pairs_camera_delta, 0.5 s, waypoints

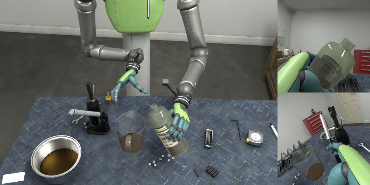R -32 22 1235, 36 89 -29, -91 26 -34, 96, tips 15 -25 115, 21 121 115, 4 122 116, -13 120 114, -28 116 93. L 97 151 1044, -58 80 -12, -29 -7 95, 66, tips 18 -8 124, 20 -91 127, 4 -88 125, -13 -91 122, -28 -90 109. Camera 1006, -2 -73 -69

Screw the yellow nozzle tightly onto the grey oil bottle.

R: position x=-15 y=-43 z=+16 rotation rx=+7.2 ry=-10.5 rz=+0.8 thumb thumb_x=+0 thumb_y=+11 thumb_z=+7 index index_x=+0 index_y=-20 index_z=+11 middle middle_x=+0 middle_y=-24 middle_z=+10 ring ring_x=+0 ring_y=-20 ring_z=+8 little little_x=+0 little_y=-17 little_z=+12 | L: position x=+13 y=-17 z=+27 rotation rx=+5.6 ry=-11.2 rz=+2.8 grip=-15 thumb thumb_x=+0 thumb_y=-38 thumb_z=-8 index index_x=+0 index_y=+10 index_z=+1 middle middle_x=+0 middle_y=+14 middle_z=-2 ring ring_x=+1 ring_y=+5 ring_z=+0 little little_x=+0 little_y=+2 little_z=+1
